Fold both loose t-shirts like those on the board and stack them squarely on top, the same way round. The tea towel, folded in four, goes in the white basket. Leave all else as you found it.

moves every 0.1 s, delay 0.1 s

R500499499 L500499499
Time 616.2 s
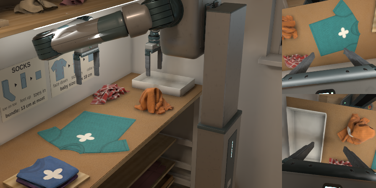C522 R517689801500600500450500413128e601623816 L435665706500600500450500414128e411601625

B497503500
B490510500
L501499497 B481521500
B471531500
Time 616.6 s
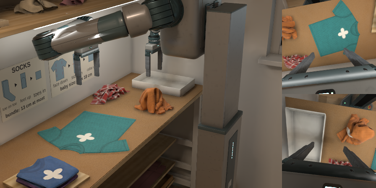C522 R518690797500600499450499413128e602623811 L436666703500600499450499414128e412601620

B463539500
B458544500
B456547500
B456547500
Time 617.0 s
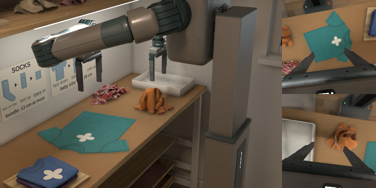C522 R524688772500600500450500413128e607623788 L442665677500600500450500414128e417601596

B458544500
B463539500
B470532500
B479523500
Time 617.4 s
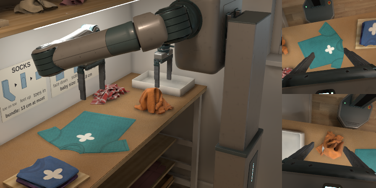C522 R529688750500600500450500413128e612623766 L447665655500600500450500414128e423601575

B489512500
hold
hold
hold
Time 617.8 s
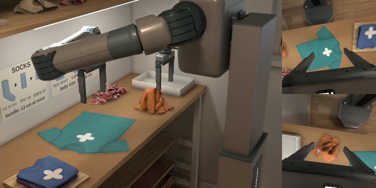C522 R529689747500600500450500413128e613624762 L447666652500600500450500414128e423601571

hold
hold
hold
hold
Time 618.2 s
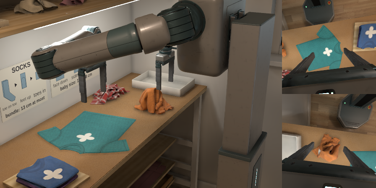C522 R530689747500600500450500413128e613623762 L448665652500600500450500414128e423601571

hold
hold
R501499499
hold
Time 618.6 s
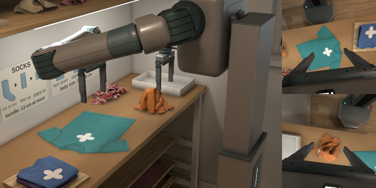C522 R529689747500600500450500413128e613623762 L448665652500600500450500414128e423601571

hold
R496498496500503500497 L500500497500496500497
R491498494500506500492 L499502496500492500492
R486498492500510500500 L499504495500488500500
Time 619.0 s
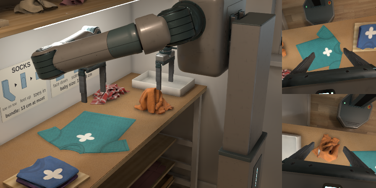C522 R529688746500600499448499415120e612624761 L448666652500600500453500412120e423601571

R485497491500511500495 L499504494500486500495
R483497489500513500500 L500505494500485500500
R482496488500514500494 L499505494500483500494
R480496487500515500500e474514496 L499505494501482500500
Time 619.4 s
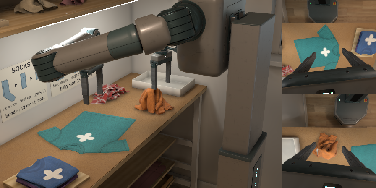C522 R523688743500600499436500423109e606630760 L447668650500600499469500405109e424603569

R479496487501516500494e472508500 L499505493501481500494
R478496487501517500500e471503503 L499506492500480500500
R477496485500517500493e470501503 L499507492500479500493
R475496485500518500500e469500503 L498507492500478500500
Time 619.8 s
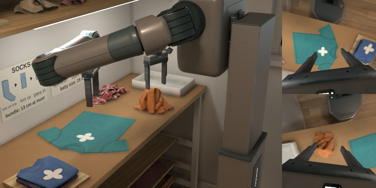C522 R515687739500600500422500437096e597632760 L447670648500600500492500400096e425606566

R475496485500518501493e468499502 L498507492500477500493
R474496485500519501500e468498502 L499507492500477500500
R474495484500519501492e467498502 L499507492500477500492
R474495484500520500500e466498501 L499507492500476501500
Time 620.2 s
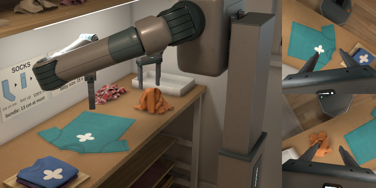C522 R506686734500600500410500456081e586631761 L446672646501600500519500402081e426608563

R474495484500520500493e466497501 L499507491500476501493
R474495484500520500500e466496500 L498507491500476501500
R474495484500519500493e467495500 L499507491500476500493
R474496485500519500500e467494499 L499507492500477500500
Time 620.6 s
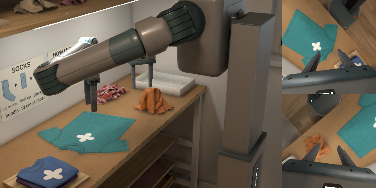C522 R497685729500600500402500478067e575630761 L445675643500600500546500411067e427611560

R475496485500519501494e468494498 L499507492501477500494
R475496485500518501500e470497496 L499507493501478500500
R476496485500518501494e471498495 L499507492500478500494
R477496486500517500500e472500493 L499506493500479500500
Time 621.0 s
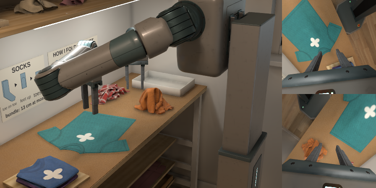C522 R489684724500600500400500500055e565628760 L445678641500600500568500427055e429614557

R478496487500517500495e473498494 L499506493500479500495
R479496488500516500500e475498493 L499506493500480500500
R480496488500515501495e476496494 L499505494500482500495
R482497489500514501500e478497494 L500504494500483500500
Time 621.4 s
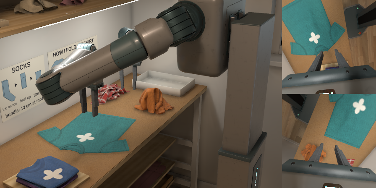C522 R481683720500600500402500520045e556628758 L444680639500600500584500445045e430617555

R484497490500513501497e479495495 L500504495500485500497
R486497491500511500500e481496495 L500504495500486501500
R487497492500509500500 L499503496500488501500
R492498495500506500500 L500502497
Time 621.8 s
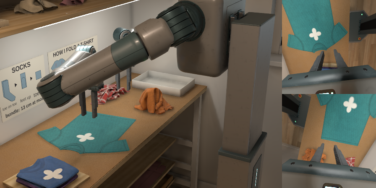C522 R475682717500600500406500533042e550626756 L444682637500600500592500460042e431619553

L501500498500496500500
hold
hold
L501499500
R501499499
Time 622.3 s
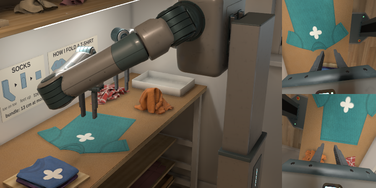C522 R474682716500600500407500536042e549627755 L444682637500600500593500464042e432619553

hold
hold
R502498499
R502498499
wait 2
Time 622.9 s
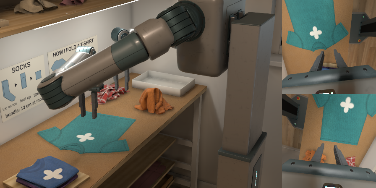C522 R475682716500600500407500536042e549627755 L443682637500600500593500464042e432619553

hold
R501503499e499505499 L501503499e500504500
R501511499e499512499 L501510499e500512500
R501520499e499520499 L502520499e500521500
R501528500e499526499 L501528500e501527501
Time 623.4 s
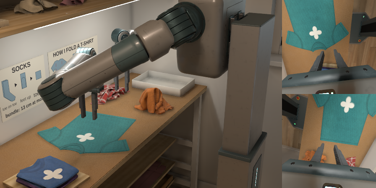C522 R475685716500600500407500536042e549630755 L444685637500600500593500464042e432622553

R500531500e500528499 L501531500e501529501
R501529500e499528499 L501529500e501528501
R501527499e499527499 L501526499e500527500
R501525499e499527499 L501525499e500526501
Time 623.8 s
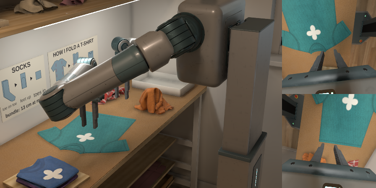C522 R474695716500600500407500536042e549639755 L444696637500600500593500464042e432632553

R501525499e499526500 L501524499e500526501
R501524500e499526500 L501525500e500526501
R501523500e498525500 L501523500e499525501
R501517500e498522501 L501517500e498522501
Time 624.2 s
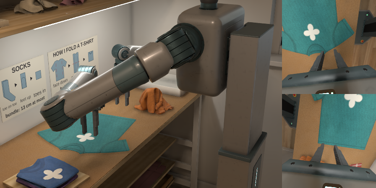C522 R475704716500600500407500536042e549648755 L444704637500600500593500464042e432641553

hold
hold
hold
L501500499
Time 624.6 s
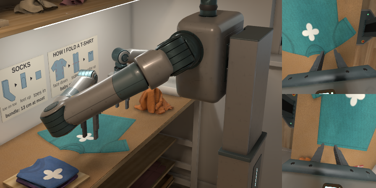C522 R475706716500600500407500536042e549651755 L444706637500600500593500464042e432644553

hold
hold
R501509500 L501509501
R501518500 L502518503
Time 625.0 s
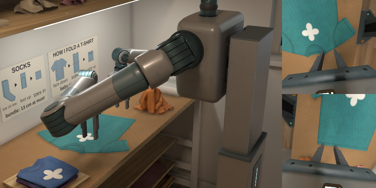C522 R474707716500600500407500536042e549652755 L444707637500600500593500464042e432644553

R502528501 L502527504
R501532501 L502531505
R501531502 L502531505
R501527501 L502527504
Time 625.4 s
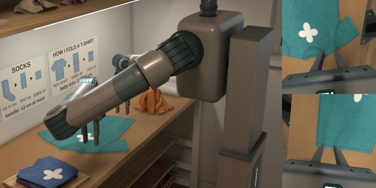C522 R475716716500600500407500536042e550654754 L444716638500600500593500464042e433647554

R501518501 L502517502
R501508500 L501508501
hold
hold
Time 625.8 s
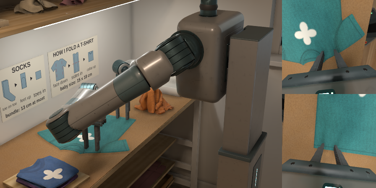C522 R475722716500600500407500536042e551657753 L444722639500600500593500464042e435651555

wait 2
R501500500 L501500499
R501502500 L501501499
R501503500 L501503499
R501503499 L501503500
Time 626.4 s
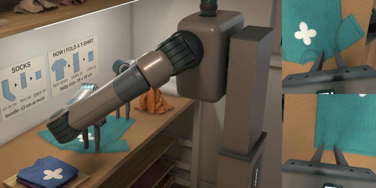C522 R475722717500600500407500536042e552657753 L444722639500600500593500464042e435651555

R501503499 L501503500
L501503500
L501503500
hold
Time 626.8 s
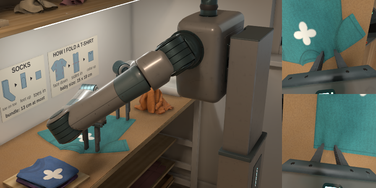C522 R475723717500600500407500536042e552657753 L444723639500600500593500464042e436651555

hold
hold
R501503499
R501502499500500500495 L501502500500500500495
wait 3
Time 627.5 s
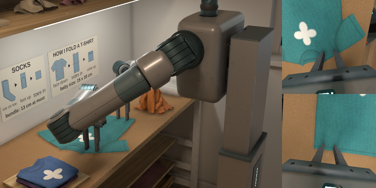C522 R475723716500600501407500536038e552657753 L444723639500600500593500464038e436651555

R500502500500500500496 L501502500500500500495
hold
R501502500500500500495 L500502499500500500496
hold
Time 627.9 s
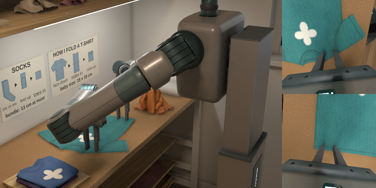C522 R475723716500600501407500536030e551657753 L444723639500600500593500464031e436651555

R501502500500500500496 L500502499500500500495
hold
R501502500500500500495 L501503499500500500496
hold
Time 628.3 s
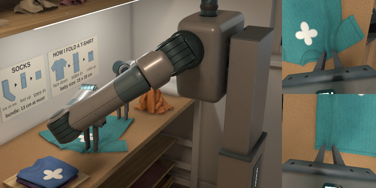C522 R475723717500600500407500536027e551657753 L444723639500600500593500464027e436651555

R501502500500500500496 L501502499500500500495
hold
R501502500500501500495 L501503499500500500496
hold
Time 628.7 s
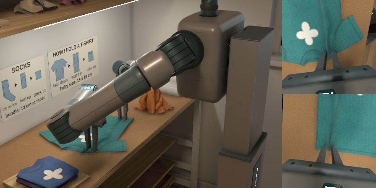C522 R475723717500600500407500536016e552657753 L444723639500600500593500463017e436651555

R501502499500500500496 L501502499500500500495
hold
R501502499500500500494 L500502499499500500493
R501502500500500500494 L500503499499500500493
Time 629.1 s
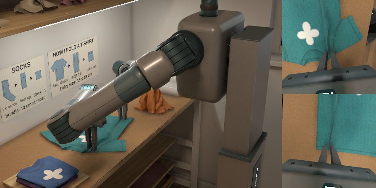C522 R475723716500600500407500536005e552657753 L444723639500600501593500463005e436651555

hold
L501502499
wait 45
R501503500
hold
R501502500
hold
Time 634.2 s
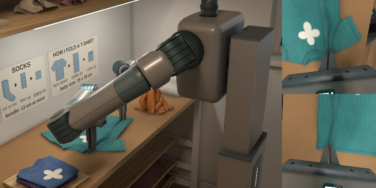C522 R475723716500600500407500536004e552657753 L444723639500600500593500463005e436651555

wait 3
R501499500
hold
hold
R500500500500500500495
R500500500500500500516
hold
hold
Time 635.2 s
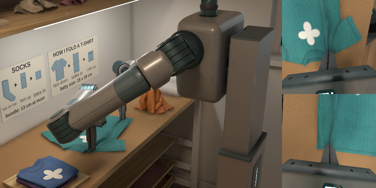C522 R475723717500600500407500536020e551657753 L444723639500600500593500463005e435651555

R501500499
R501500499500500500512
hold
R501500500500500500510
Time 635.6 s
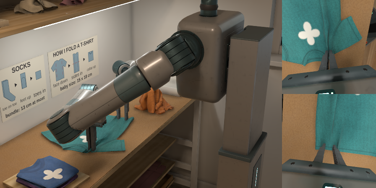C522 R475723717500600500407500536032e551657753 L444723639500600500593500463005e435651555

hold
hold
hold
R502497499500504500500
R503493499500508500500
